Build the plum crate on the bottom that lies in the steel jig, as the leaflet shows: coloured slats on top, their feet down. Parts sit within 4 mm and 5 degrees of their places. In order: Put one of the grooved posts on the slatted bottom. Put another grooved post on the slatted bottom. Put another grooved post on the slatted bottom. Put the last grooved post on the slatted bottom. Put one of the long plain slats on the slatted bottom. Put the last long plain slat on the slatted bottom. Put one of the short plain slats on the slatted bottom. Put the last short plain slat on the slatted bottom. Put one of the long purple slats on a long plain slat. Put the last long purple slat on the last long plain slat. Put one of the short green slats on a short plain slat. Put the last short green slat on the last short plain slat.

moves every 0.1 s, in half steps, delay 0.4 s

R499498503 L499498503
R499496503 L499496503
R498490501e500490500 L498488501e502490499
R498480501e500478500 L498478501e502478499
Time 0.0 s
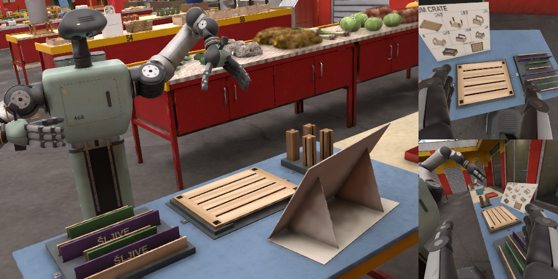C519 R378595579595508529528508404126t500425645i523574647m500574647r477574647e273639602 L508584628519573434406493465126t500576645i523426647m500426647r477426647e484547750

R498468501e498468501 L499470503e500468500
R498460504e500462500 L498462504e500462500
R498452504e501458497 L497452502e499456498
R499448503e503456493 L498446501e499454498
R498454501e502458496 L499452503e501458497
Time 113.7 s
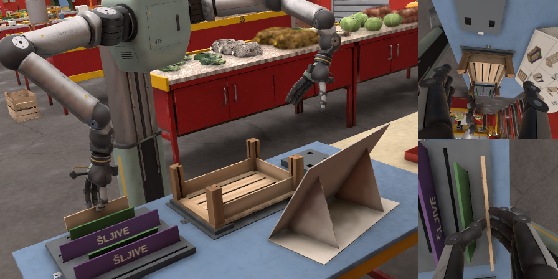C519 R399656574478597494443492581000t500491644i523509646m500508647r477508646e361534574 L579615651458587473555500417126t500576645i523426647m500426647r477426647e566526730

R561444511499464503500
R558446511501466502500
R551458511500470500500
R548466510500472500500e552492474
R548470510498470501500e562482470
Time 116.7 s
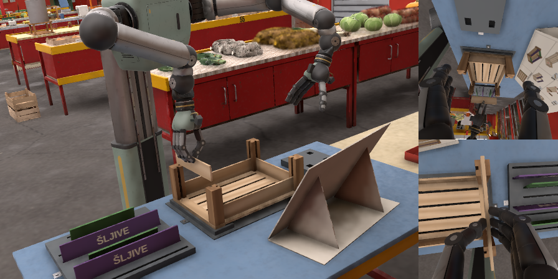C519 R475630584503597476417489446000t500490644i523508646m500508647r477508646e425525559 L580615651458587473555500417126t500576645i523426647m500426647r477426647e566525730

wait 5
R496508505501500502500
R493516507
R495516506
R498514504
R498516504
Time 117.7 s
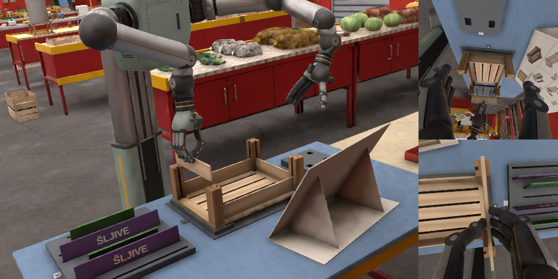C519 R475630584502597477417489446000t500490644i523508646m500508647r477508646e425525559 L580615651458587473555500417126t500576645i523426647m500426647r477426647e566525730

R498516501t500523487
R498516501
R498516501
R498510501
hold
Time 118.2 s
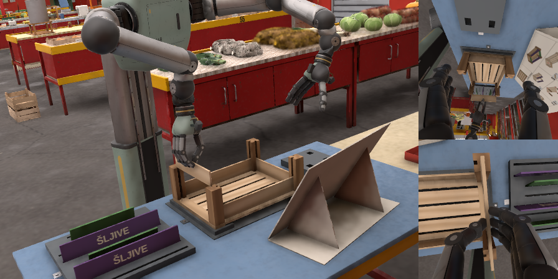C519 R474635585502597477417489446000t500490644i523508646m500508647r477508646e426528559 L580615651458587473555500417126t500576645i523426647m500426647r477426647e566525730

hold
R498522504
R499548503e517526503
R498568501e522536507
R500574500
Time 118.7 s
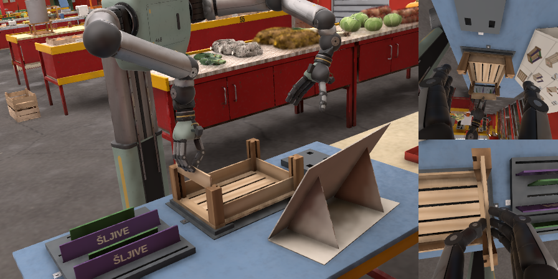C519 R474638585502597477417489446000t500490644i523508646m500508647r477508646e426530559 L580615651458587473555500417126t500576645i523426647m500426647r477426647e566525730

R499572503
R498566504
R499546503
R498530501
R499514503e501516504
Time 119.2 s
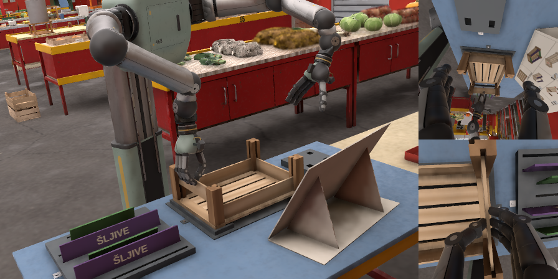C519 R474654585502597477417488446000t500490644i523508646m500508647r477508646e431540561 L580615651458587473555500417126t500576645i523426647m500426647r477426647e566526730

Re499510503
Rm500484493r500485493
hold
Rt500518491i500490495m500488495r500489494
Rt500506498i500496499m500496499r500496499
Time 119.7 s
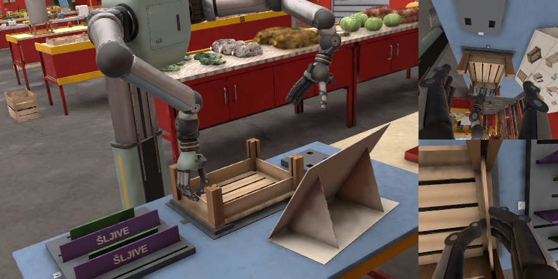C519 R474663585502597476417488446000t500490644i523508646m500508646r477508646e432545562 L580615651458587473555500417126t500576645i523426647m500426647r477426647e566526730

Rt500499500i500501500m500501500r500501500
hold
Rt500499500
Ri500501500m500501500r500501500
Rt500497500i500503500m500503500r500503500
Rt500496499i500504499m500504499r500504499
hold
Rt500498500i500502500m500503500r500503500
R497494499
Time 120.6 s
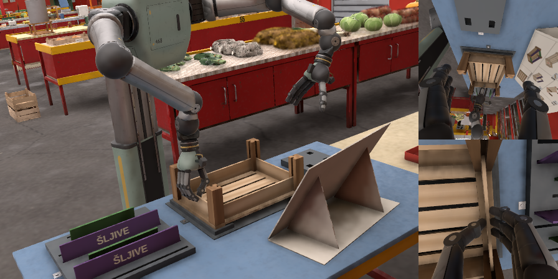C519 R474663585502597477417489446005t500488645i523511646m500511647r477510647e432545562 L580615651458587473555500417126t500576645i523426647m500426647r477426647e566526730

R497474499500502500500t500499501
R495454496500504500500
R484458484506514498500
R475474467511526498500
R467488455512532496500
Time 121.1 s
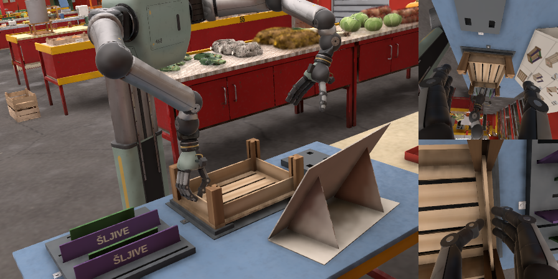C519 R474662585502597477417489446012t500484644i523515646m500515647r477514646e431544562 L580615651458587473555500417126t500576645i523426647m500426647r477426647e566526730

R464494452514532495500
R464496452514534495500
R465496453514534495500
R468494454514534495500
R465494453515534497500
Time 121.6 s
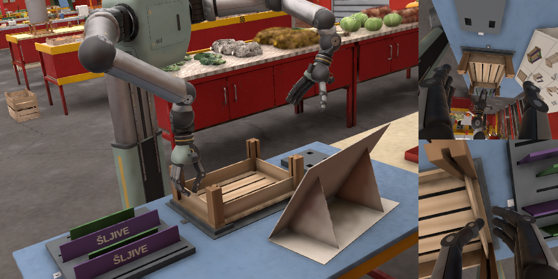C519 R469655577500599484407494463013t500484645i523515646m500515647r477514646e415539559 L580615652458587473555500417126t500576645i523426647m500426647r477426647e566526730

R465496453513534498500
R464496452512534496500
R465496453514534495500
R465494453514534495500
R465494453514534495500
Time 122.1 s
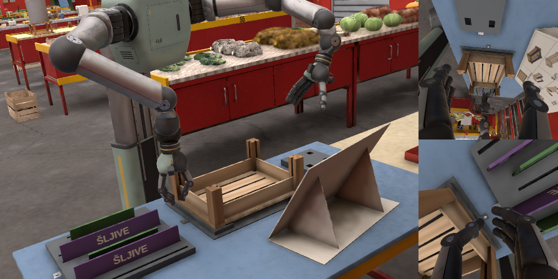C519 R460654564501600497400500494013t500484645i523515646m500515647r477514646e399537559 L580615651458587473555500417126t500576645i523426647m500426647r477426647e566526730

R465494453512534496500
R467494455512534496500
R465496453514534495500
R464496454514534495500
R464494454513534498500e498496501
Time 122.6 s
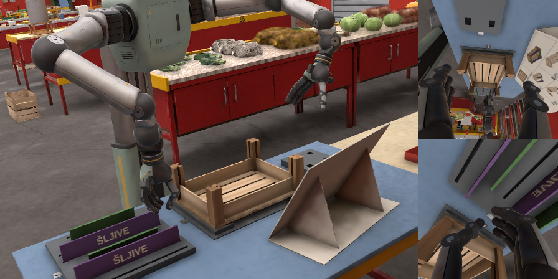C519 R450653551506599509404503527013t500484645i523515646m500515647r477514646e388537561 L579615651458587473555500417126t500576645i523426647m500426647r477426647e566526730

R465494453513534498500
R467494452514534495500
R464496454514534495500
R465496456512532496500
R468494457512532496500
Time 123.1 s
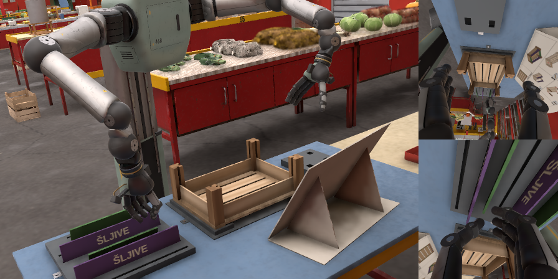C519 R441652538513597519417500556013t500484645i523515646m500515647r477514646e385536562 L579615651458587473555500417126t500576645i523426647m500426647r477426647e566526730

R468496461512530496500
R478502471508522497500
R487508485504512499500
R494508495502506499500
hold
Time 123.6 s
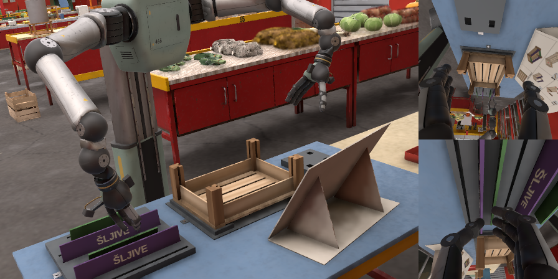C519 R432652525524594525439494579013t500484645i523515646m500515647r477514646e386539562 L579615651458587473555500417126t500576645i523426647m500426647r477426647e566526730

hold
hold
hold
hold
R501498504
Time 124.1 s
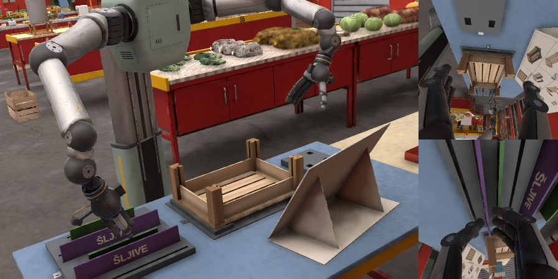C519 R429653521528592526446492584013t500484645i523515646m500515647r477514646e388541562 L580615651458587473555500417126t500576645i523426647m500426647r477426647e566526730

hold
hold
hold
R497518502
R496538501499500503500
R498542501
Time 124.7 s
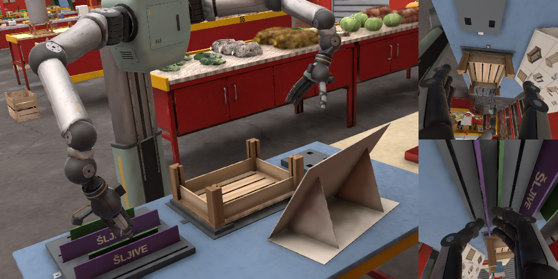C519 R429653521528592526446492584013t500484645i523515646m500515647r477514646e387541562 L580615651458587473555500417126t500576645i523426647m500426647r477426647e566526730

R500536500
R498532501
R498524504
R501514504
hold
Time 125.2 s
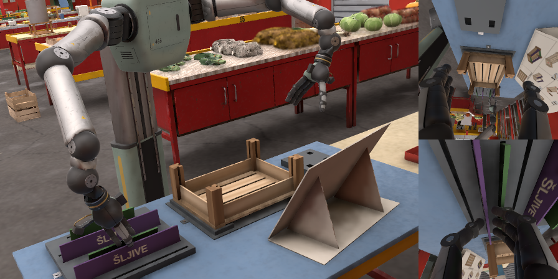C519 R429662521526593527446492583013t500484645i523515646m500515647r477514646e392546562 L580615651458587473555500417126t500576645i523426647m500426647r477426647e566526730

hold
Rt500502500m500498500r500499501
Rt500505500i500496501m500495500r500496501
Rt500505500r500495500
Rt500505500i500495500m500495500r500494499
Rt500505500i500494500m500495500r500494500
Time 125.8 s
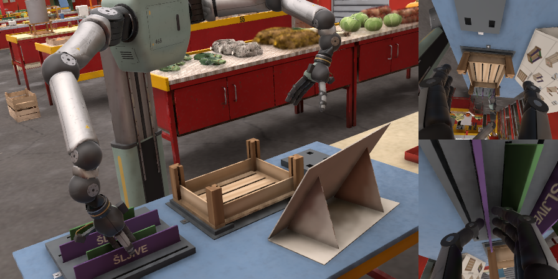C519 R429666521526593526446492584013t500484645i523515646m500515647r477515647e394549562 L580615651458587473555500417126t500576645i523426647m500426647r477426647e566526730

Rt500500499i500494500m500495500r500499500
Rt500500499i500494499m500499499
Rt500512495i500496498m500495498r500493497
Rt500522490i500493496m500491496r500488495
Rt500529484i500489494m500486494r500484493
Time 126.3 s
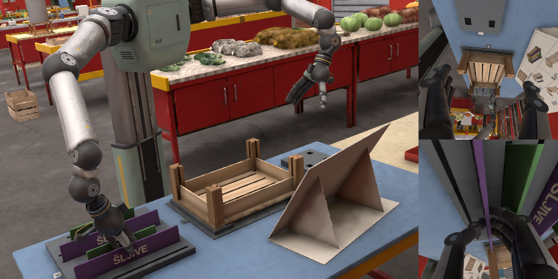C519 R429666521527593526446492584003t500488646i523508647m500509647r477510648e394548562 L579615651458587473555500417126t500576645i523426647m500426647r477426647e566526730

R498492504i500488494
R498472504t500526485m500486493
R501448504i500488494
R507430507
R517422515
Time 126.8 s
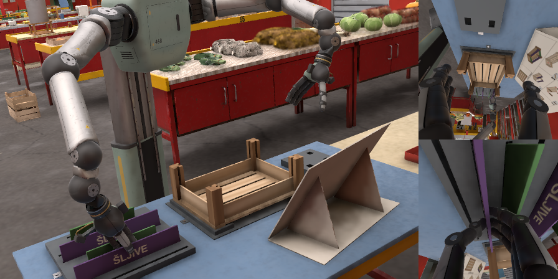C519 R429666521527593526446492583000t500490645i523507646m500508647r477509647e394548562 L580615651458587473555500417126t500576645i523426647m500426647r477426647e566526730

R538418527
R556420539
R564422543503500501500
R565424545
R569428547e503474498
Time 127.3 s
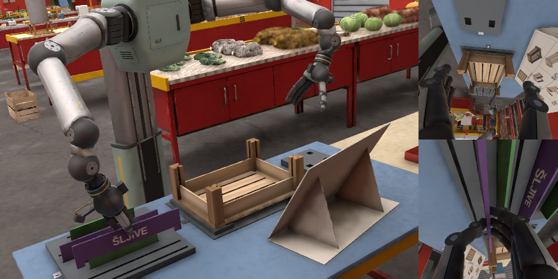C519 R433648523527593526446492584000t500490645i523507646m500508646r477509647e385538562 L579615651458587473555500417126t500576645i523426647m500426647r477426647e566526730

R571434551501498502500e515478494
R578448553
R583468557503500501500
R587484559503500501500
R590494560
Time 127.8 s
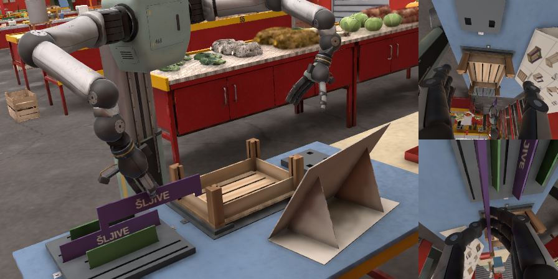C519 R452629535526593527446491584000t500490645i523507646m500508646r477509647e382531563 L579615651458587473555500417126t500576645i523426647m500426647r477426647e566526730

R591496561503498501500
R589498563
R591498561e574498488
R588498561e575500492
R590496560500500500500e580506496
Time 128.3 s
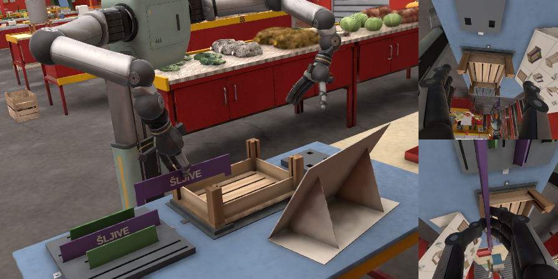C519 R476625550525593529445489583000t500490645i523507646m500508646r477509647e394532560 L580615651458587473555500417126t500576645i523426647m500426647r477426647e566526730

R588498561503500501500e585508500
R590498560
R590498560
R584500559
R578498553500498500500
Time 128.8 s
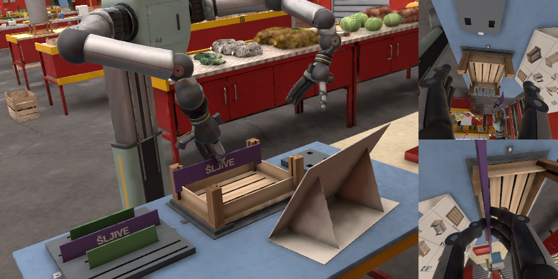C519 R504625568524592530445487583000t500490645i523507646m500508646r477508647e414532558 L580615651458587473555500417126t500576645i523426647m500426647r477426647e566526730

R558502538
R535508527
R513506513
hold
hold
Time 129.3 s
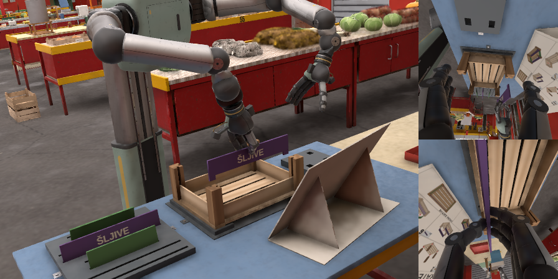C519 R523625580524592531444487582000t500490645i523507646m500508646r477508647e434535562 L580615651458587473555500417126t500576645i523426647m500426647r477426647e566526730

hold
hold
R499498503
hold
hold
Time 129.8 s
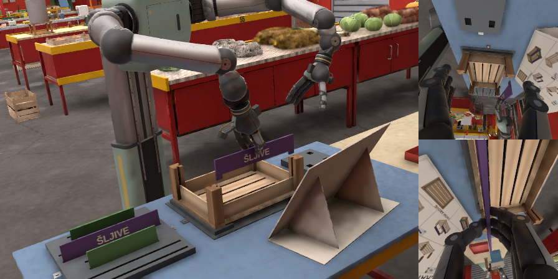C519 R525626582524592531444487582000t500490645i523507646m500508646r477508647e436535562 L580615651458587473555500417126t500576645i523426647m500426647r477426647e566526730

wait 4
R497498499
hold
hold
R497498502
hold
R498500501
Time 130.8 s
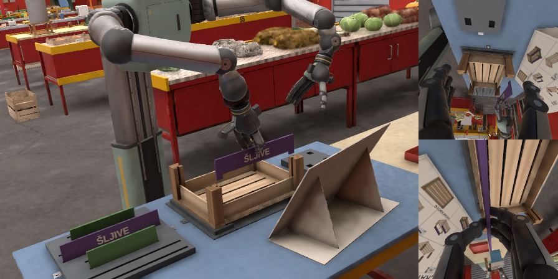C519 R525627582524592531444487582000t500490645i523507646m500508646r477508647e436535562 L580615651458587473555500417126t500576645i523426647m500426647r477426647e566526730

R499508498504500502500
R498516497
R498518497503500501500
R498516501
R497516502
R497516502
R498516501
